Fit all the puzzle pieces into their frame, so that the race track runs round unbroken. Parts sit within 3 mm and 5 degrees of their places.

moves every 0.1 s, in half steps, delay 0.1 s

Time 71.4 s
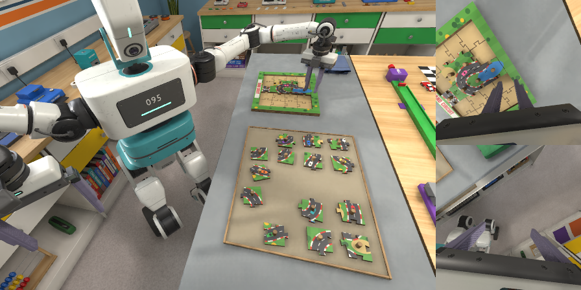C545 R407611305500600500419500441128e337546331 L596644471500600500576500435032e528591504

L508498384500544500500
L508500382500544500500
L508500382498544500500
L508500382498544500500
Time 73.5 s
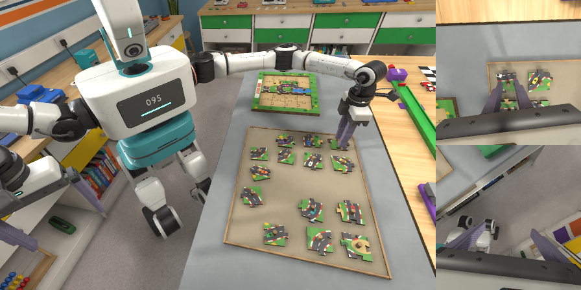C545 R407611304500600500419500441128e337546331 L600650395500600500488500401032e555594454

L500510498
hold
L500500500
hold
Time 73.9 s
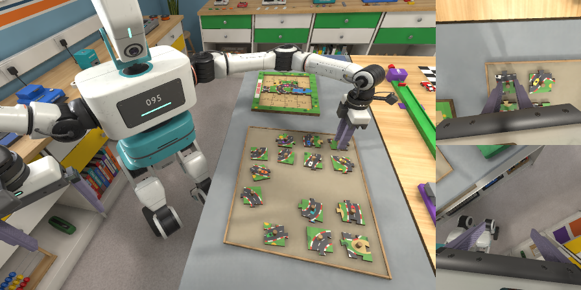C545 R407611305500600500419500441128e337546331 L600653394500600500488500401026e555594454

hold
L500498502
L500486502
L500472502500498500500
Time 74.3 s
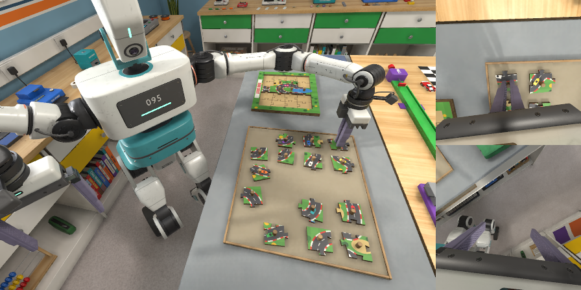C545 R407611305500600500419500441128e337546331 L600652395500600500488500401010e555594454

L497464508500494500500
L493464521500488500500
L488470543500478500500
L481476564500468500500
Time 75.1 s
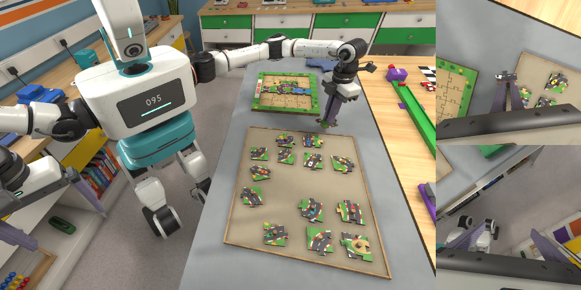C545 R407611305500600500419500441128e337546331 L593642418501600499530499405010e550592474

L470500605502444502500
L470500605500444502500
L469500607500446502500e439498579
L469500607502446502500e436502568
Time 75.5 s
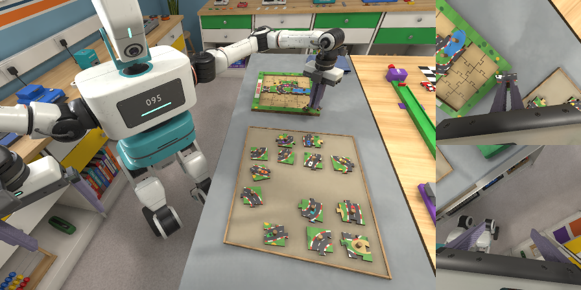C545 R407611305500600500419500441128e337546331 L587642442501600500567499426010e538591494

L468500605502446502500e433500562
L468502603502446500500e432500555
L473504593500452500500e435494546
L477508580500460502500e445486535
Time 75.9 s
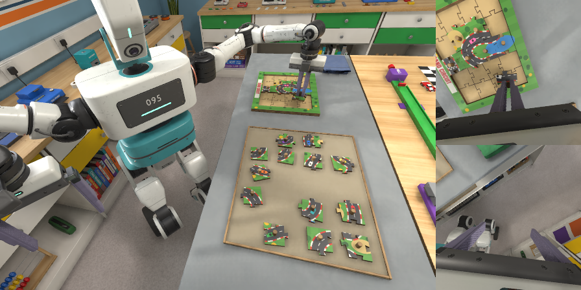C545 R407611305500600500419500442128e337546331 L581642463501600500589499455010e523591509

L484514558502470500500e456484524
L491520539502480500500
L495522522500488500500
L497524510
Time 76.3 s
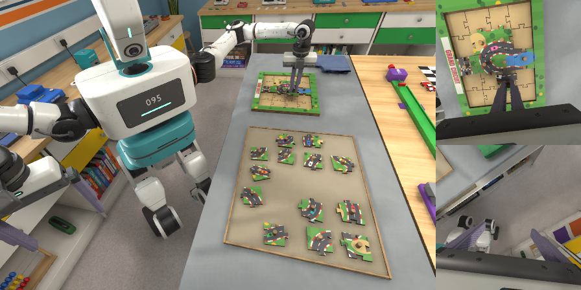C545 R407611304500600500419500442128e337546331 L577646477500600501598500479010e513588515

L498520502
L500512500
hold
hold
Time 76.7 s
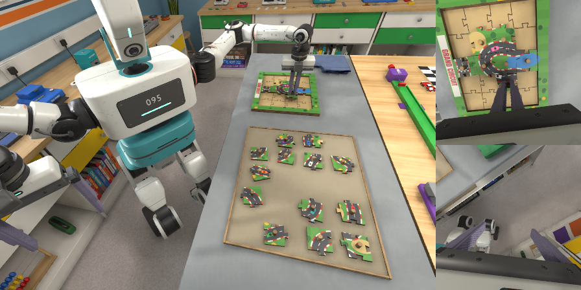C545 R407611304500600500419500441128e337546331 L576649478500600500598500480010e512588515

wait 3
L502502500
L502504500500502500500
L500506500
L500508500
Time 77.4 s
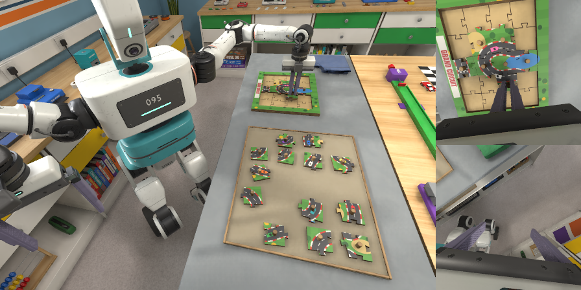C545 R407611305500600500419500441128e337546331 L577650478500600500598500480010e512588515

L500512500
L500516500
hold
hold
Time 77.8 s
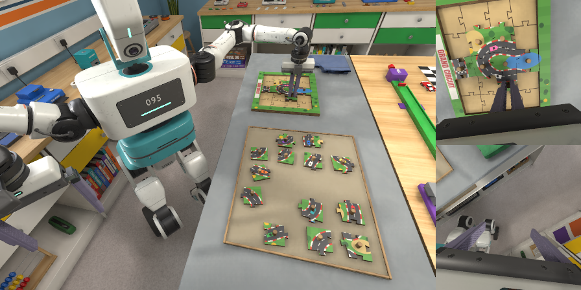C545 R407611304500600500419500441128e337546331 L576652478500600500598500480010e512588515

L500502500
hold
L500502500500500500522
hold
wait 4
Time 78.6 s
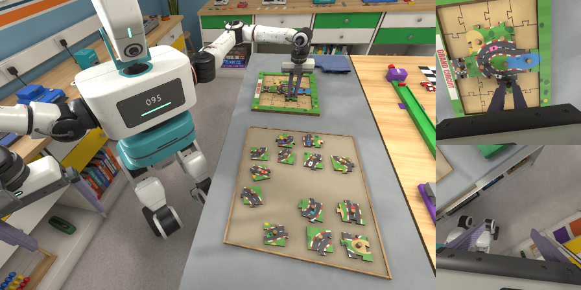C545 R407611305500600500419500441128e337546331 L576653478500600500598500480029e512588515

L500498500
L500486500
L500474498
L498470484498504500500
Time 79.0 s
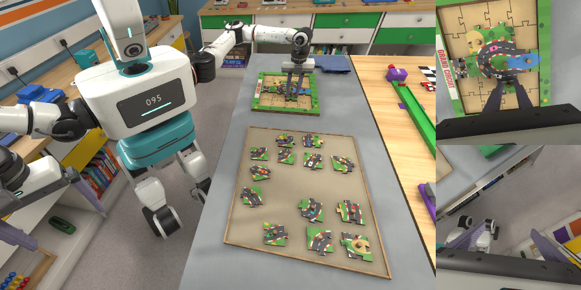C545 R407611305500600500419500441128e337546331 L576651478500600500598500480032e512588515

L499474464500510500500e519504491
L498478437500516500500e535510482
L496482413500522500500
L494488394500526502500
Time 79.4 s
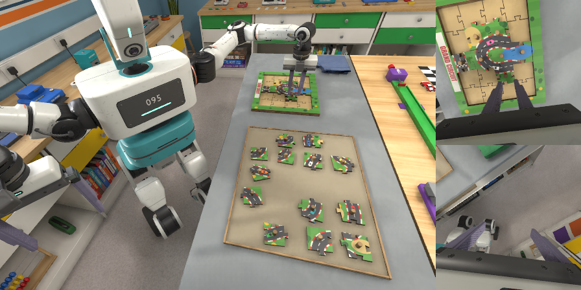C545 R407611305500600500419500441128e337545331 L576646472501600500597499474032e516589513

L494494380500530502500
L495498374500532500500
L495500374500532500500
L495500376498530500500
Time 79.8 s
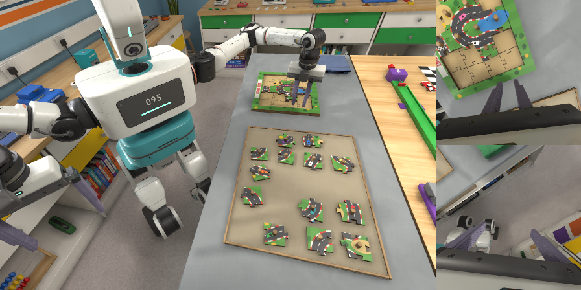C545 R407611305500600500419500441128e337545331 L575644444500600500588500452032e530589503

L495500376498530500500
L495500374498532500500
L495500374498532500500
L495500376500532500500
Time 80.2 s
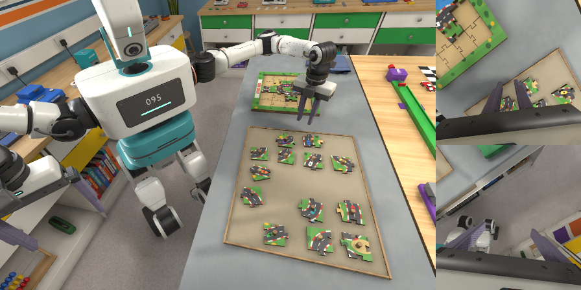C545 R407611305500600500419500441128e337545331 L574644419500600500575500434032e546592483

L494500378500530500500
L497504391498526498500e527500405
L496508409498522498500
L497508433498516500500
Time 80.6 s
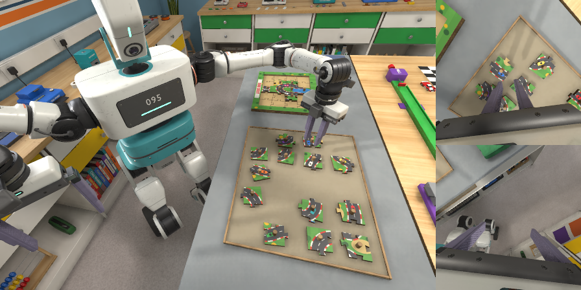C545 R407611304500600500419500441128e337545331 L572644392499600501558501418032e554594460

L498510455498512500500
L499510476
L499506490498502500500
L501502496
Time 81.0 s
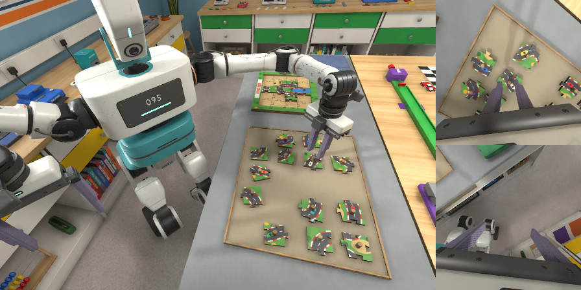C545 R407611304500600500419500441128e337546331 L572646378500600500548500412032e555594450

hold
hold
hold
L502518500
L502534500502500498500
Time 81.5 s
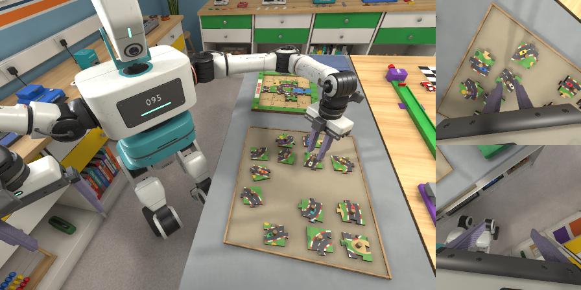C545 R407611305500600500419500441128e337546331 L572646377500600500548500412032e555594449

L500532500
L498520498500502500468
hold
hold
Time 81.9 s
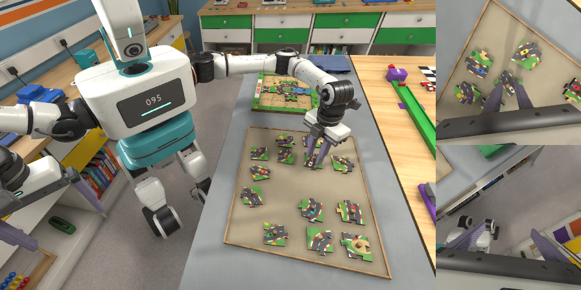C545 R407611305500600500419500441128e337546331 L572653377500600500547500412032e555596449

L500500500
hold
hold
L500498500
L500486500
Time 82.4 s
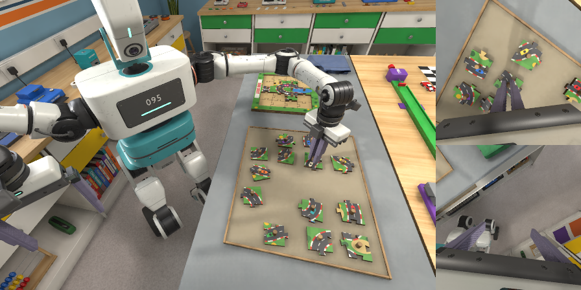C545 R407611305500600500419500441128e337546331 L572653377500600500547500412010e555596450

L500472502
L500466512500502500500
L505464525500506500500
L508470547500514500500
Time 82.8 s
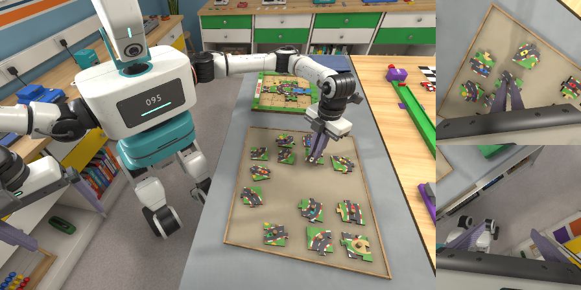C545 R407611304500600500419500441128e337546331 L572647379500600500546500411010e555595450

L508476572500522500500
L511484596500528502500
L511492612502532502500
L510498618502534500500
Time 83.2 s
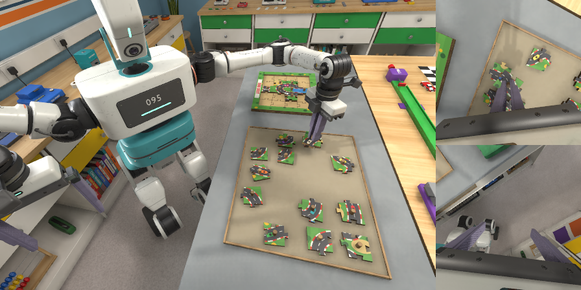C545 R407611304500600500419500441128e337546331 L574642394500600500532500405010e553593464

L510498620500536500500
L508500620500536500500
L506500620502536500500
L506500620502536500500
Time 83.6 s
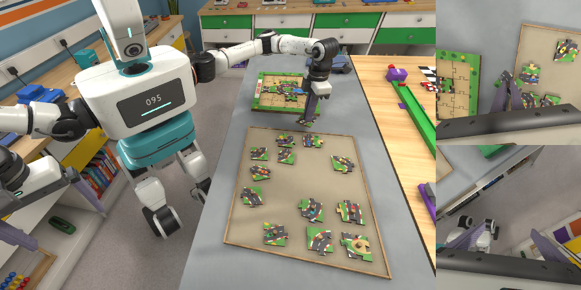C545 R407611305500600500419500441128e337546331 L576642421501600499505499400010e544591487

L504500620502536502500e440496571
L502500619502536500500e435502566
L502500619500534500500
L500500621500534500500
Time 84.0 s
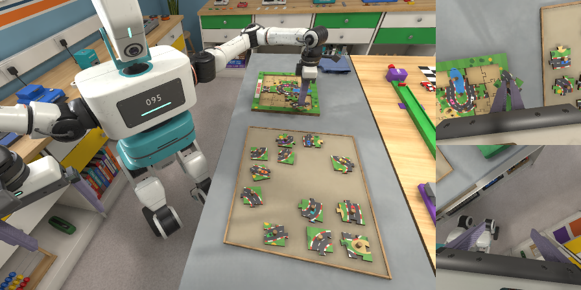C545 R407611304500600500419500441128e337546331 L577642451501600500474500403010e529590504

L498500621502536500500
L496500619502536500500
L496500619502536500500e439482530
L494500620502536500500e444484525
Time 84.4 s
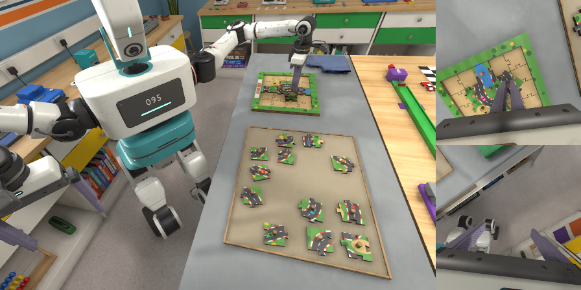C545 R407611305500600500419500441128e337545331 L577642478500600499450500414010e514589514

L492498620500536500500e451494520
L492500620500536500500e455502516
L490500618502536498500e466498512
L490504604502532498500e473498508
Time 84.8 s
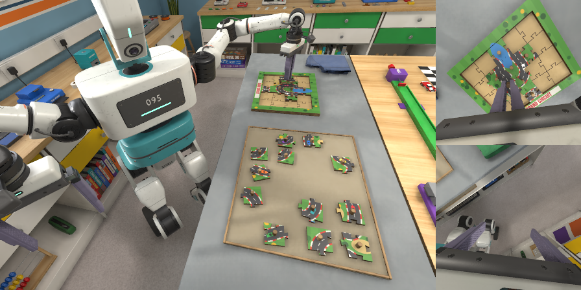C545 R407611305500600500419500442128e337546331 L575642505500600499428499430010e503587519

L490508587502526500500e481504506
L491514565502520500500
L494520544502514500500
L497522524502508500500
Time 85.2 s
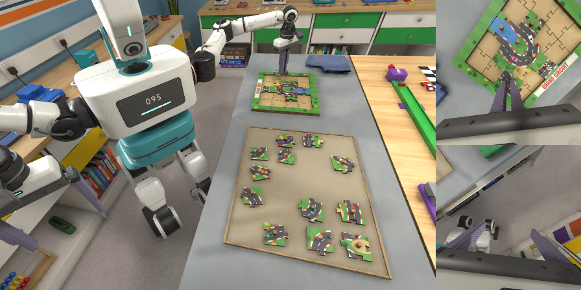C545 R407611305500600500419500441128e337545331 L573644523500600499417500445010e498587520

L499524510
L501520504500502500500
L502512500
hold
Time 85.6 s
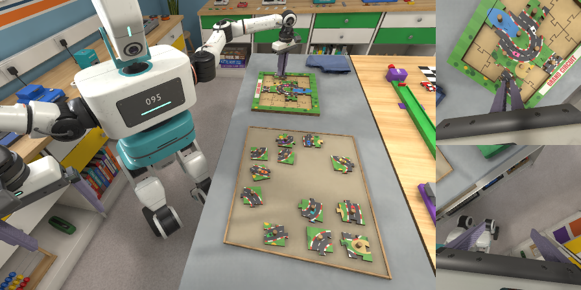C545 R407611305500600500419500441128e337545331 L573649525500600500415500447010e498589520

hold
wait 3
L498502500
L498504500500498500500
L500506500
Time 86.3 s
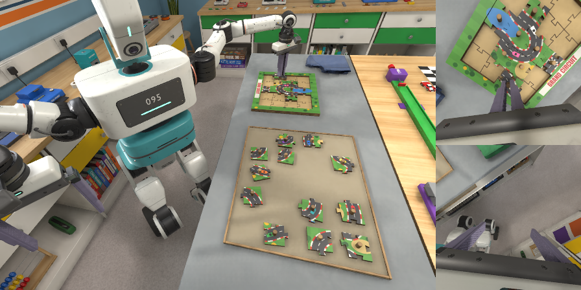C545 R407611305500600500419500441128e337545331 L572650525500600500415500447010e498589520

L500508500
L500512500
L500516500
L500512500
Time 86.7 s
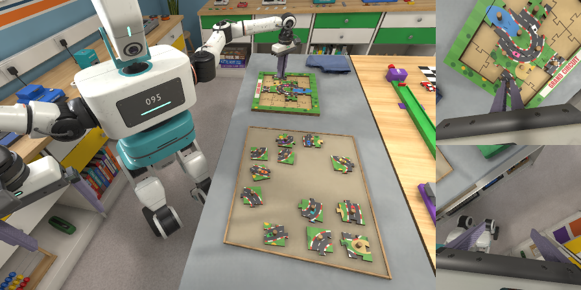C545 R407611304500600500419500441128e337545331 L572652525500600500416500447010e498589521

hold
hold
L500504500500500500522
hold
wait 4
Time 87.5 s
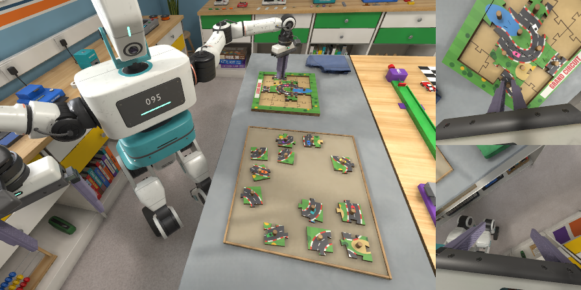C545 R407611304500600500419500441128e337545331 L572653525500600500416500446027e497590521

L500490500
L500478500
L499472492
L499472476e504496499
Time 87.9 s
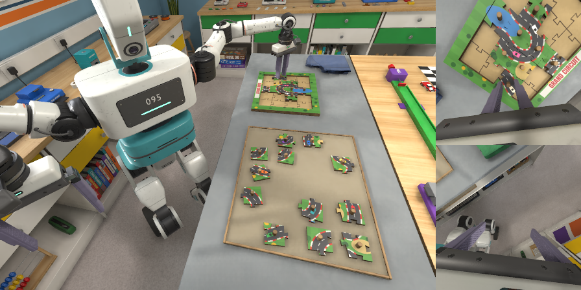C545 R407611305500600500419500441128e337545331 L572651525500600500416500446032e497589521

L498476453e500502500
L498480427
L497486405
L495492388
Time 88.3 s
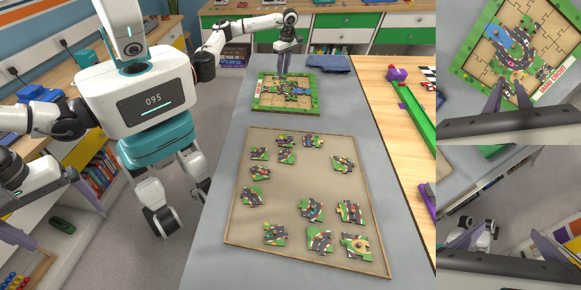C545 R407611305500600500419500441128e337545331 L572645515500600500416500446032e498588520

L492494382e523502493
L490498380e532504490
L488500379e538502487
L486500381e547502482
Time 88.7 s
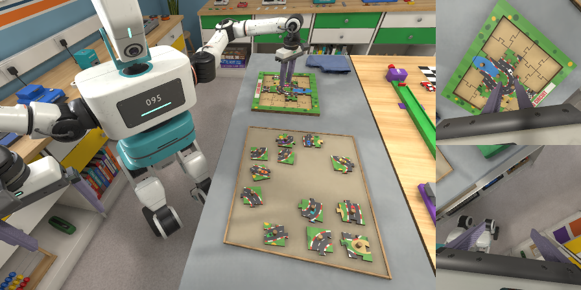C545 R407612305500600500419500442128e337546331 L571644492500600500416501446032e502588519

L484500381
L482500379
L480500380
L480500380
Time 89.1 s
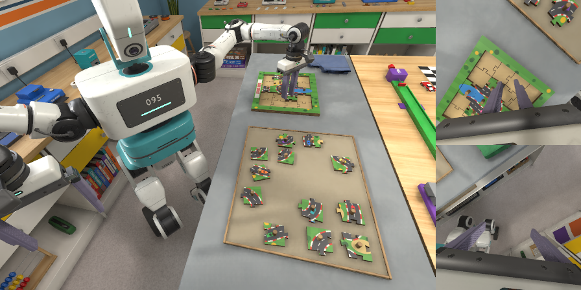C545 R407611305500600500419500441128e337545331 L567644462500600501415501447032e514587514

L478502382
L476500382
L474500381500500500500
L471500383
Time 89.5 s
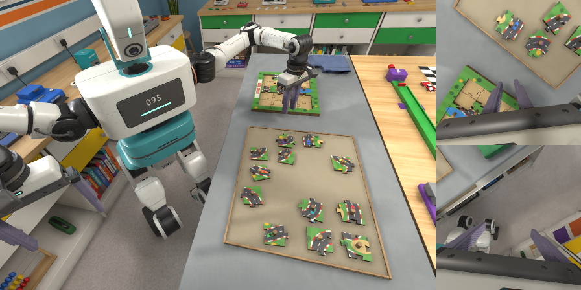C545 R407611305500600500419500441128e337545331 L562644438500600500415501447032e531588502

L474502392
L476506406
L480510427
L487510450
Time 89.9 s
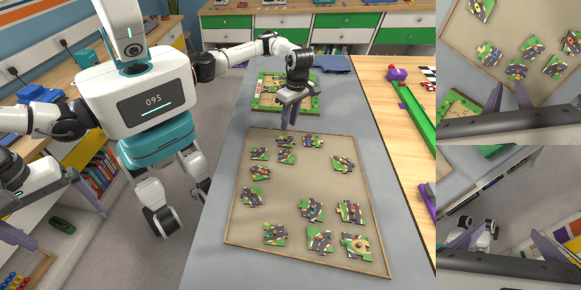C545 R407611304500600500419500441128e337545331 L555644411500600501415501447032e546592483

L492508469
L496506483
L499504494
hold
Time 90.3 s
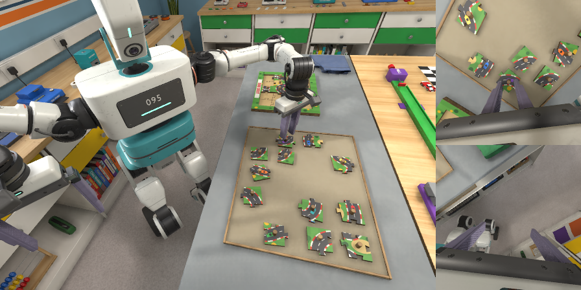C545 R407611304500600500419500441128e337546331 L553646403500600501416501446032e549594476

hold
hold
L500518498
L498534498498500502500
L500530500
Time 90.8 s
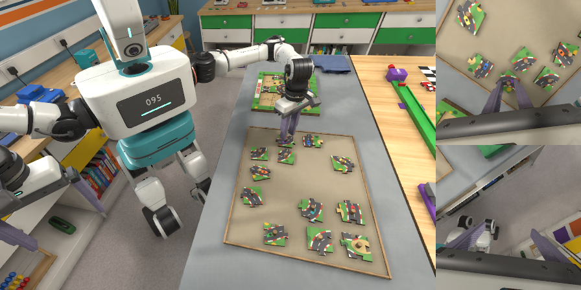C545 R407611305500600500419500441128e337546331 L553648403500600500416500447032e549594476

L500518500498500500468
L500510500
hold
hold
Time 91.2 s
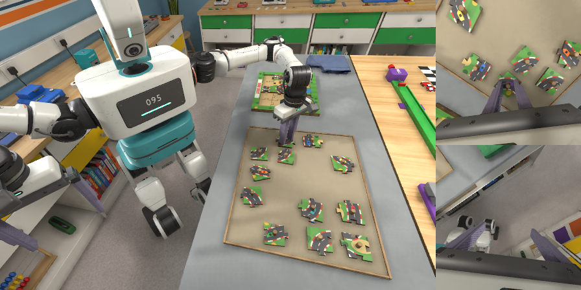C545 R407611305500600500419500441128e337546331 L553653403500600499415499447020e549595477

hold
L500500500
L500498500
L500486500
L502472502
L505466511502494500500
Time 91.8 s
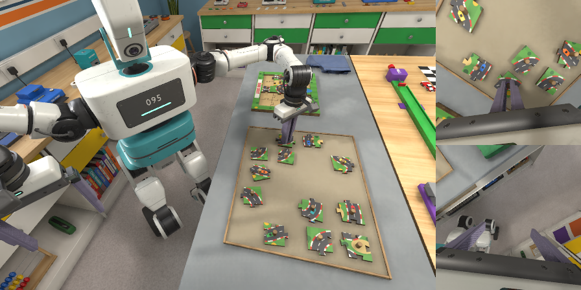C545 R407611305500600500419500441128e337546331 L553652403500600499416499447010e549594478

L511466522502484500500
L523470541500472500500
L534476563500460500500
L545484585500446500500
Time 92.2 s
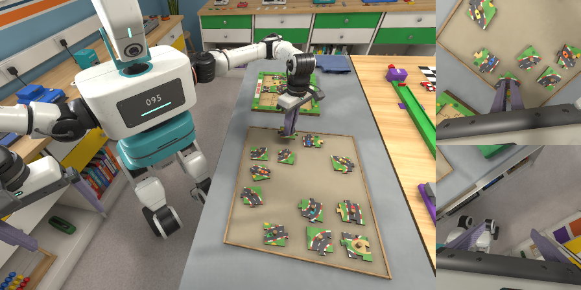C545 R407611304500600500419500441128e337546331 L556644408500600500423500437010e547593481

L553492602500434500500e452486572
L556496607500430500500e448492568
L556498607502430500500e450494558
L556500607502432500500e455496546
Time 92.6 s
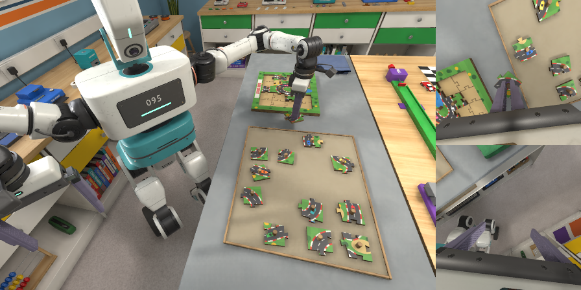C545 R407612305500600500419500442128e337546331 L566642426500600499455499411010e536590497

L558502609502432498500
L558500607502432498500
L555500604502432500500
L550504594502440498500
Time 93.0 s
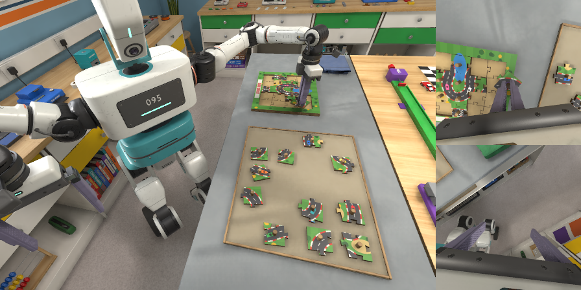C545 R407611305500600500419500441128e337546331 L580642453500600499513499401010e527588505

L542508578502450498500
L530514559502462498500
L521520539500474498500
L513522522500486498500e495506503
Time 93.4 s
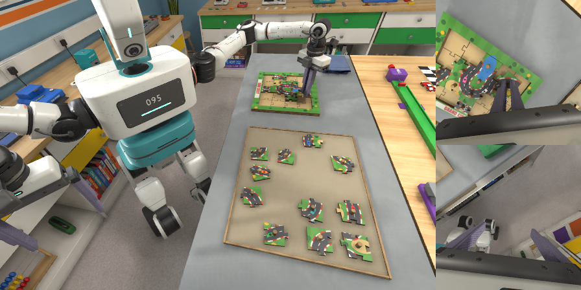C545 R407611305500600500419500441128e337546331 L589644471500600500551500414010e524587507

L505522509500494500500
L502518502
L500514500
hold
